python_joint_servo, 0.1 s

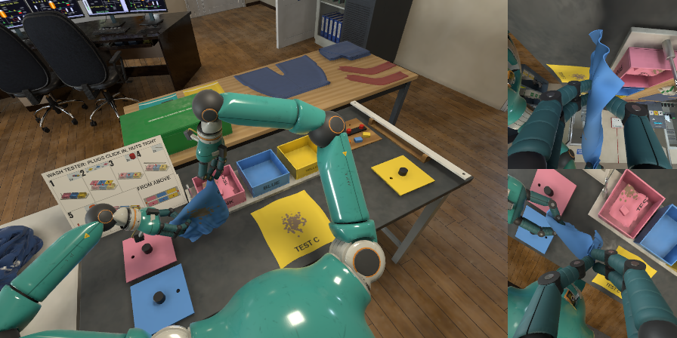R joints 159 49 -78 84 125 -99 130, 444 7 321, 11 15 -98, 59 -81 -6, 0, tips 0 -7 144, 12 6 145, -12 7 146. L joints 140 98 -97 120 -35 54 39, 436 132 175, 2 -74 -67, 100 2 0, 0, tips 0 7 144, 12 -6 146, -12 -5 146. Torso joints 337. Base. Camera -85 67 850, 66 -24 -71, -42 -90 -9
right.servo_j([2.769, 0.857, -1.365, 1.462, 2.180, -1.720, 2.265])
right.gripper.move(0.000)
right.move_thumb(0.000, -0.007, 0.144)
right.move_index(0.012, 0.006, 0.145)
right.move_middle(-0.012, 0.007, 0.146)
left.servo_j([2.449, 1.710, -1.687, 2.097, -0.607, 0.946, 0.675])
left.gripper.move(0.000)
left.move_thumb(0.000, 0.007, 0.144)
left.move_index(0.012, -0.006, 0.146)
left.move_middle(-0.012, -0.005, 0.146)
torso.move(0.337)
base.move(0.000, 0.000, 0.000)

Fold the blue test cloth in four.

right.servo_j([2.759, 0.873, -1.371, 1.484, 2.179, -1.708, 2.295])
right.move_thumb(0.000, 0.000, 0.141)
right.move_index(0.012, 0.002, 0.143)
right.move_middle(-0.012, 0.001, 0.143)
left.servo_j([2.496, 1.686, -1.671, 2.054, -0.660, 1.055, 0.742])
left.move_thumb(0.000, 0.001, 0.141)
left.move_index(0.012, 0.000, 0.143)
left.move_middle(-0.012, 0.000, 0.143)
